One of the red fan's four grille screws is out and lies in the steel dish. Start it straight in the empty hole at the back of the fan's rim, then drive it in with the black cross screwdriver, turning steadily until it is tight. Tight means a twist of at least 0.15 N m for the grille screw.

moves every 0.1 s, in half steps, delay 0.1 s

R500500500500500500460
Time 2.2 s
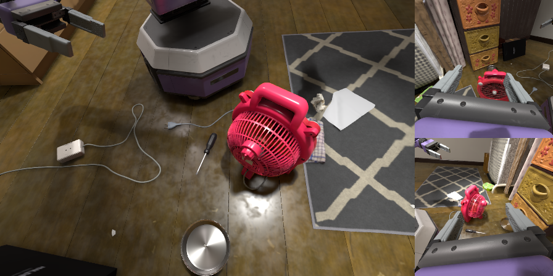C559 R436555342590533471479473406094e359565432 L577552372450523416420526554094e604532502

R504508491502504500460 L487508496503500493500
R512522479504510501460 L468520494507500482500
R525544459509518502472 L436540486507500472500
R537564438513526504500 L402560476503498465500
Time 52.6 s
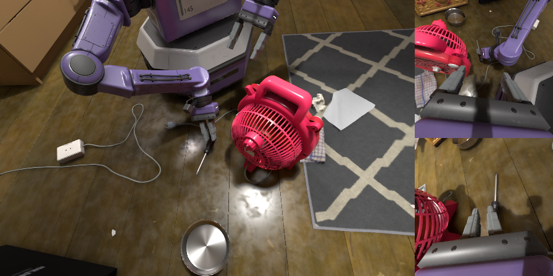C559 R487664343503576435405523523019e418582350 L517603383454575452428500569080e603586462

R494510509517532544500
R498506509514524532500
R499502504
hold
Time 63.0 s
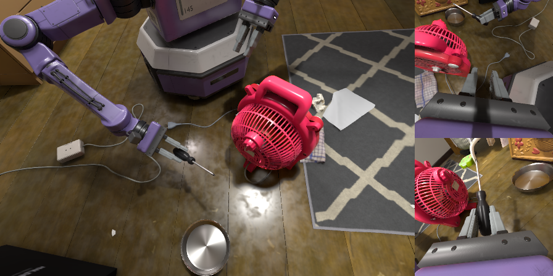C559 R469638316583546468451530418027e367573382 L517603383454575452428500569030e603586462

R513470569482426512500e503498493
R511472567480426514500e508498486
R510472565480426514500
R508474564479426516500
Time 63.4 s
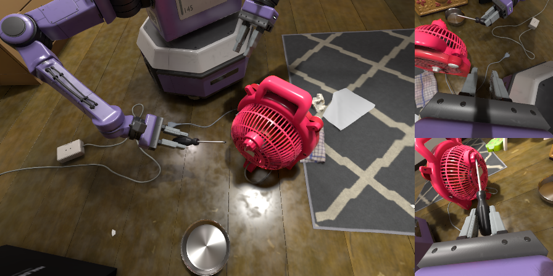C559 R471634327587550496484519403027e367572381 L517603383454575452428500569030e603586462

R508476562479428518500
R505478558477428521500e523504469
R502480555477428521500e525506469 L498502498
R502480551476428521500 L480510490
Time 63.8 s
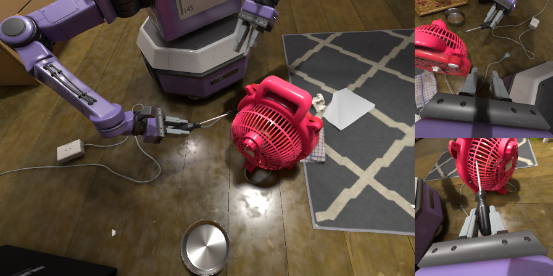C559 R472630336578558521520509402027e369572378 L517603383454575452428500569030e603586462

R501480549476430523500 L457522478
R500482545476434523500 L425540459
R499484539477440521500 L400554446
R500488531483450518500 L386564438
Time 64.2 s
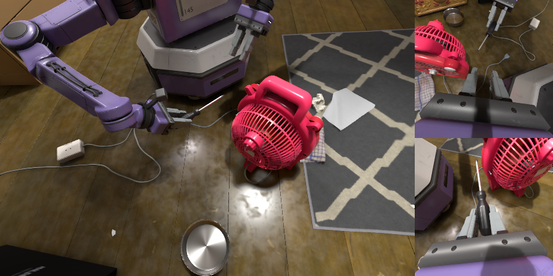C559 R472628344560571538553502415027e374572373 L512606381454575452428500569030e601588456

R498490523486462513500 L386570436
Re514524487 L399570440e423540415
L414570443
R498500502498496502500 L431566450
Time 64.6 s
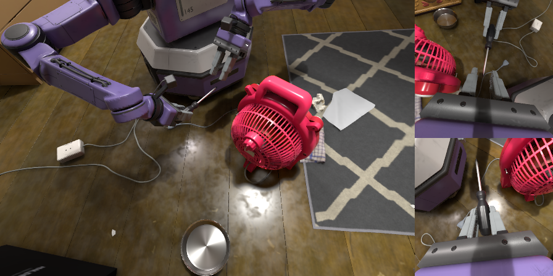C559 R471626348544578544571500429027e377572369 L496615371454575452428500569030e591593440

L447562459
L463550468
L475538476
L485522485
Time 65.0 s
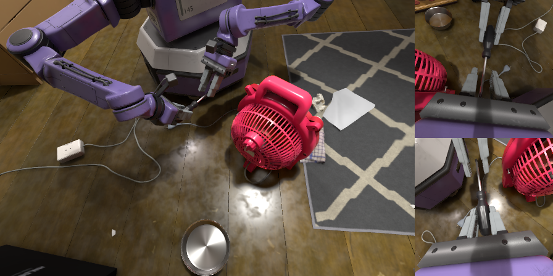C559 R471626348542579544572500431027e378575369 L487625364454575452428500569030e583598434

hold
hold
hold
hold
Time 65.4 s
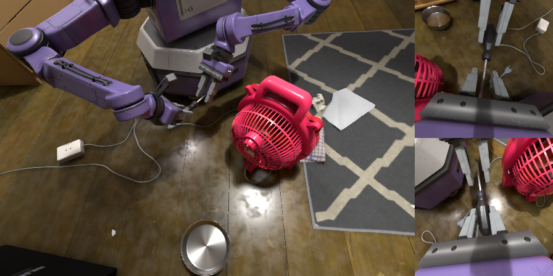C559 R471626348542579544572500431027e378575369 L485628362454575452428500569030e581599432

L500500500500500500470
hold
hold
hold
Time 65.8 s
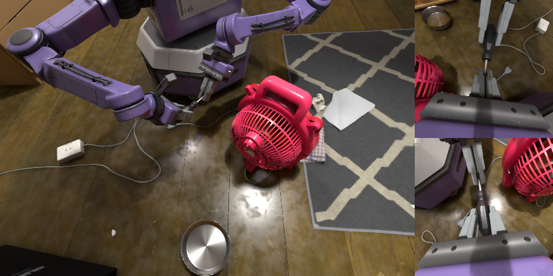C559 R471626348542579544572500431027e378575369 L485628362454575452428500569007e581599433

hold
hold
R502498500500500500518
hold
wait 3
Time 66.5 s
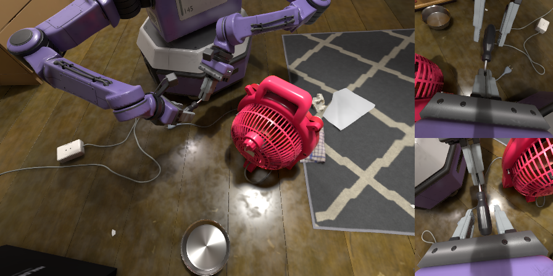C559 R471626348542579544572500431045e378575369 L485628362454575452428500569004e580599432

hold
R500500502501498494500
R503502504505496485500
R507502507509494472500
R510502508514490457500
R512500510518488446500
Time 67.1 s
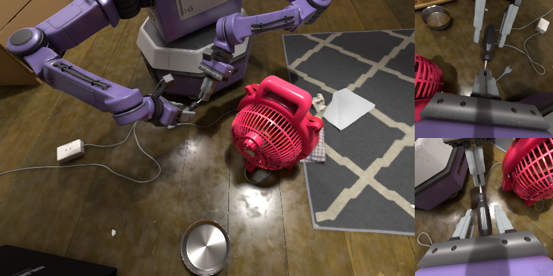C559 R472626349548574548574496432045e377575369 L485628362454575452428500569004e580599432

R514498510519486439500
R514498511520486435500
R512498512520484435500
R510498510520484435500
